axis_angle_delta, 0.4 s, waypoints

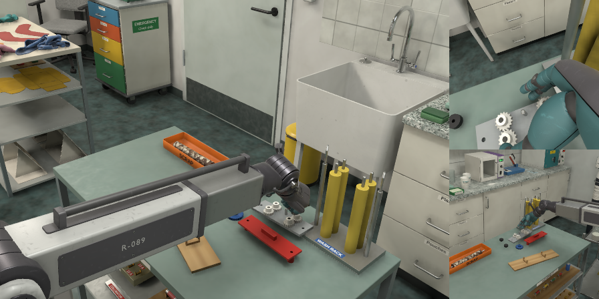R 736 301 83, -6 69 -72, 89 -29 -35, 72, tips 15 4 122, 24 91 123, 6 91 123, -9 31 79, -18 32 70. Base. Camera 147 -568 818, 37 79 -49, 91 -41 2

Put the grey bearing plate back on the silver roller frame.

position: 0.0 0.4 -1.2; rotation: -0.71 -0.34 0.62 27.5; gripper: 7.2; thumb: 0.0 0.0 0.0; index: 0.0 0.0 0.0; middle: 0.0 0.0 0.0; ring: 0.0 0.0 -0.1; little: 0.1 0.0 0.0
base: 0.0 0.0 0.0
